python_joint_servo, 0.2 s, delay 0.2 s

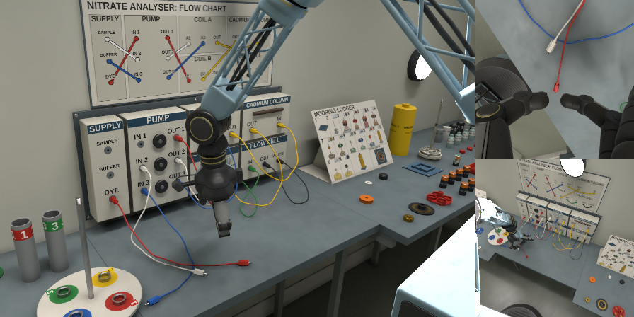R joints -14 37 3 110 -13 37 58, 647 137 133, -4 -12 -99, 85 -52 3, 17, tips 0 -21 158, 30 123 158, 0 19 160, -30 122 159. Torso joints 521. Base. Camera 13 701 652, 67 -65 -37, -68 -73 3
arm.servo_j([-0.240, 0.652, 0.048, 1.920, -0.226, 0.651, 1.017])
arm.gripper.move(0.017)
arm.move_thumb(0.000, -0.021, 0.158)
arm.move_index(0.030, 0.123, 0.158)
arm.move_middle(0.000, 0.019, 0.160)
arm.move_ring(-0.030, 0.122, 0.159)
torso.move(0.521)
base.move(0.000, 0.000, 0.000)

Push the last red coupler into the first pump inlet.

arm.servo_j([-0.263, 0.754, -0.047, 1.925, -0.160, 0.597, 1.239])
arm.move_thumb(0.000, -0.020, 0.158)
arm.move_index(0.030, 0.124, 0.157)
arm.move_ring(-0.030, 0.125, 0.157)
